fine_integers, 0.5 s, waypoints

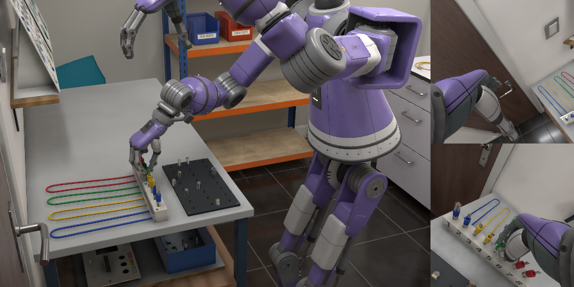R 515 -83 68, 0 0 -100, 99 12 0, 4, tips 15 38 123, 23 58 125, 5 55 124, -10 43 56. L 536 209 496, 0 0 -100, -100 0 0, 96, tips 15 12 123, 21 -106 124, 4 -106 125, -13 -107 122. Base. Camera 765 1156 773, -31 -84 -45, -94 35 -1
51508,-8294,6819,-20865,-23486,-20,363,1455,3811,12328,2330,5830,12455,542,5518,12429,-985,4305,5602,53562,20923,49638,22201,-22207,50,9600,1506,1202,12308,2107,-10566,12423,400,-10620,12530,-1252,-10691,12154,0,0,0

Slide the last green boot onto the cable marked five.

51514,-8320,5986,-20894,-23456,3,0,1457,4103,12232,2280,5577,12403,542,5342,12364,-984,4313,5604,53604,20921,49662,22201,-22209,52,9600,1506,1202,12307,2107,-10566,12423,400,-10620,12530,-1252,-10691,12154,-6,-6,1
